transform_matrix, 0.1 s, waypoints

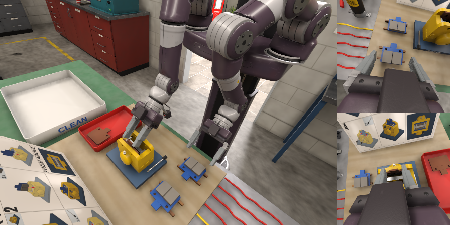R 546 -42 148, 71 1 -70, 0 -100 -1, 44. L 379 140 89, 74 0 -68, 0 -100 0, 94. Base. Camera 751 284 602, -57 -49 -66, -69 72 7
right matrix: 0.701 0.001 0.714 0.546 -0.003 -1.000 0.005 -0.042 0.714 -0.006 -0.701 0.148; gripper: 0.044
left matrix: 0.676 -0.003 0.736 0.379 -0.003 -1.000 -0.002 0.140 0.736 -0.001 -0.676 0.089; gripper: 0.094
base: 0.000 0.000 0.000

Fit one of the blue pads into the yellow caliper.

right matrix: 0.700 0.002 0.714 0.550 -0.004 -1.000 0.006 -0.043 0.714 -0.007 -0.700 0.145
left matrix: 0.665 -0.002 0.747 0.378 -0.001 -1.000 -0.002 0.139 0.747 0.000 -0.665 0.090
